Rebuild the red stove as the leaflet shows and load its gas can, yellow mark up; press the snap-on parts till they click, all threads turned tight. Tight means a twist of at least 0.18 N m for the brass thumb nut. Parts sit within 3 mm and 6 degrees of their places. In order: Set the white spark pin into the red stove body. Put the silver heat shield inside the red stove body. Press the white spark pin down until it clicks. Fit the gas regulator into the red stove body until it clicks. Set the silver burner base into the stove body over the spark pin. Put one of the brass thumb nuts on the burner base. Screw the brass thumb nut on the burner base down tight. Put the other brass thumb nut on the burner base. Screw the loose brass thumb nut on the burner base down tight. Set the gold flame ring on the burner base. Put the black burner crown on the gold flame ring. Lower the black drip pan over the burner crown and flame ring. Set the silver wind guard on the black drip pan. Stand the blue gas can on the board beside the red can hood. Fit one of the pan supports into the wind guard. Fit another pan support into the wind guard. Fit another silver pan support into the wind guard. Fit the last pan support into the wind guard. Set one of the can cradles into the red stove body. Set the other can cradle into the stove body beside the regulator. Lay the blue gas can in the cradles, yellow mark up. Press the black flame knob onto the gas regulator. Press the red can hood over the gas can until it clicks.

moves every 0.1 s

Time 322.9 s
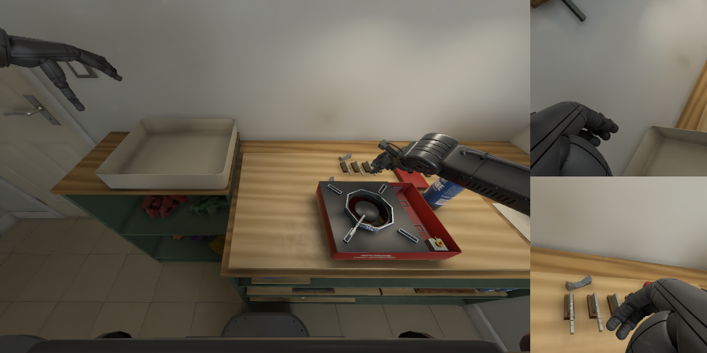C548 R591606353476595520564500577021t512522604i520556605m505556605r491534556l482533550e624557260 L411542347516595526449531420081t513511603i517411604m503410605r489410602l477413586e374537252 E500548

R528515547498542496500
R527520546497542497500
R526524546497542497500e454504564
R526526544497541498500e445498565
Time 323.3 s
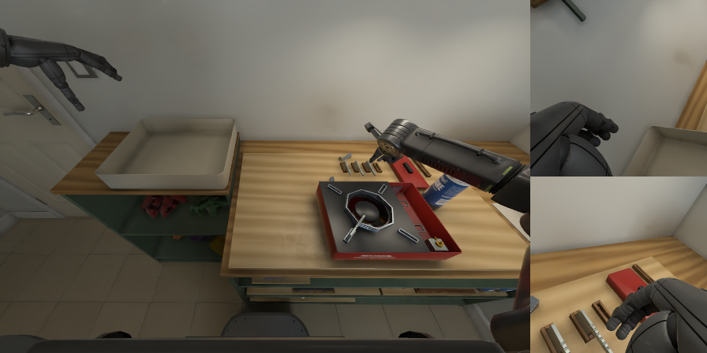C548 R601612370489596525593501537021t512522604i520556605m505556605r491534556l482533550e613559280 L411542347516595526449531420081t513511603i517411604m503410605r489410602l477413586e374537252 E500548

R525524541497539497500e436499561
R519522531499529497500e442506549
R511521518500518498500
R505516507
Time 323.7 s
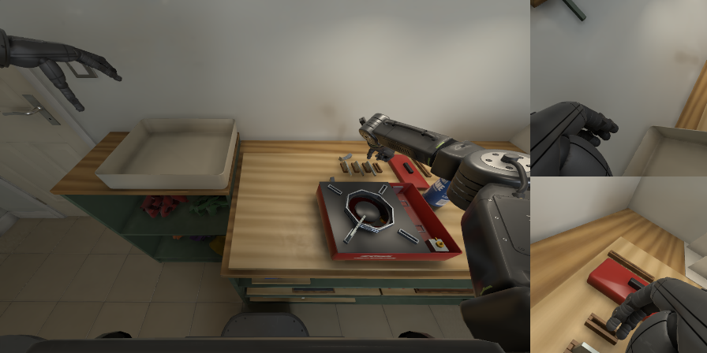C548 R609621381500597524600499501021t512522604i520556605m505556605r491534556l482533550e596560296 L411542347516595526449531420081t513511603i517411604m503410605r489410602l477413586e374537251 E500548

R503509501500503499500
hold
hold
hold
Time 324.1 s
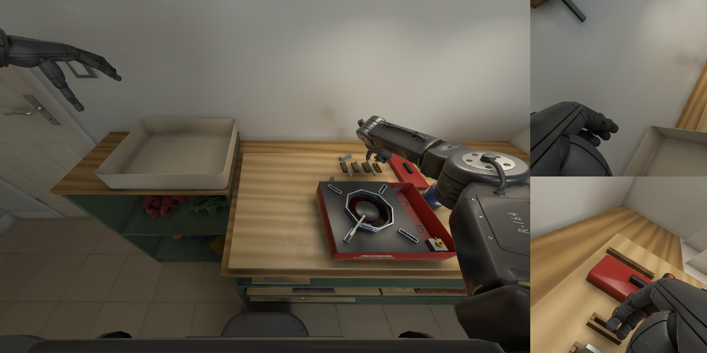C548 R609623382502597524600499498021t512522604i520556605m505556605r491534556l482533550e593562298 L410542347516595526449531420081t513511603i517411604m503410605r489410602l477413586e374537252 E500548

hold
R500508499
R500516498500499501500
R500522498
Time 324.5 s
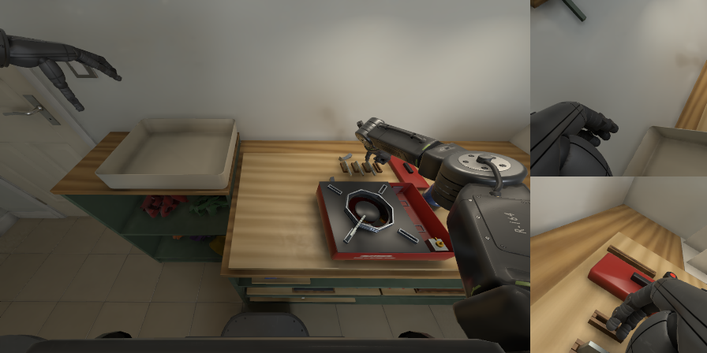C548 R610626382502597524600499498021t512522604i520556605m505556605r491534556l482533550e592563299 L411542347516595526449531420081t513511603i517411604m503410605r489410602l477413586e374537252 E500548

R500522499
R500515499
R500507499
hold
